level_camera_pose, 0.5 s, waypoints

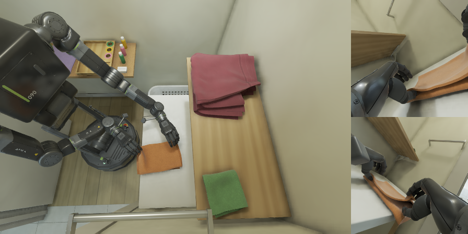R -187 938 196, 61 63 -48, 45 -78 -44, 33, tips 15 22 124, 21 70 125, 4 71 125, -13 71 122, -27 74 109. L -3 938 227, 36 63 -69, -29 78 56, 34, tips 15 -22 124, 21 -71 125, 4 -71 125, -13 -72 122, -28 -73 109. Base. Camera 987, 2 92 39, 100 -3 0
R453734299561563452545422456033t500500500i500500500m500500500r500500500l500500500 L499734307536563431471578556034t500500500i500500500m500500500r500500500l500500500 B500500500

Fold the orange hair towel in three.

R453734299561563452545422456034i500501499m501502500 L500734310536563431471578556034
